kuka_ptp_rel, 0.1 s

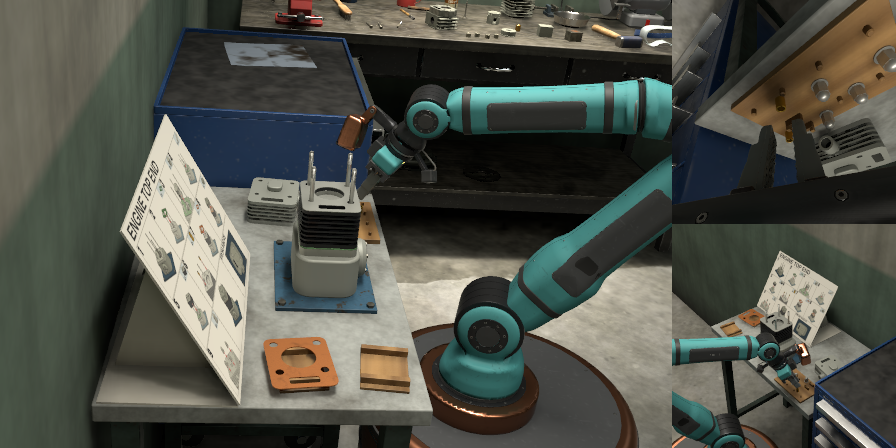R joints 24 -41 143 -7 49 13, 325 -139 61, 41 -28 -87, 56 83 0, 18. Camera 665 1305 728, -17 -88 -45, -98 15 9

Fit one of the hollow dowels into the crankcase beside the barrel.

PTP_REL {A1 0.46, A2 0.53, A3 0.66, A4 0.47, A5 -1.43, A6 -0.45}
